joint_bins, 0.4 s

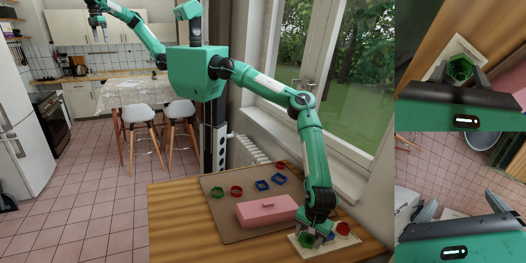R joints 5 128 23 103 -45 104 -154, 397 -419 709, 0 0 -100, 0 100 0, 110. L joints 14 76 -49 53 -80 55 -37, 354 816 38, -1 0 -100, -8 -100 0, 61. Torso joints 853. Base. Camera 996 850 757, -66 -60 -45, -66 75 -2

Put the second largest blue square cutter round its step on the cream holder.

128 128 128 128 128 128 128 255 119 153 128 160 138 125 138 141 128 128 128 128
